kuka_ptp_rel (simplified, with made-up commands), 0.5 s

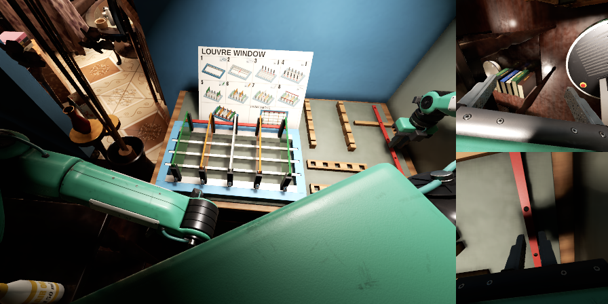R joints 38 94 -83 73 110 -49 0, 308 -807 54, 0 0 -100, -48 -88 0, 21. L joints 77 4 -120 123 -111 100 -98, 298 65 90, 16 46 -87, -66 -61 -44, 110. Torso joints 794. Base. Head -24 56. Camera 119 -32 713, 52 -22 -83, -40 -92 0

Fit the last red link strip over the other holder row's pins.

R: PTP_REL {A1 -1.15, A2 -2.26, A3 -1.00, A4 -2.14, A5 1.07, A6 2.03, A7 -0.87}
L: PTP_REL {A1 -0.01, A2 0.01, A3 -0.02, A4 0.06, A5 -0.03, A6 0.01, A7 0.06}
